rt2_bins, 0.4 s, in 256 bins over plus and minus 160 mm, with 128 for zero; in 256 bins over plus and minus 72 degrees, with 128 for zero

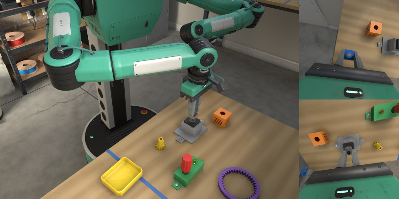R 615 -75 101, 1 0 -100, 18 -98 0, 17. L 506 117 77, 49 9 -86, 18 -98 0, 29. Base. Camera 1026 -559 630, -63 47 -62, 59 81 0

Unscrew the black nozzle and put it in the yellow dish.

0 128 128 128 128 128 46 216 128 128 128 128 128 128 210 128 128 128
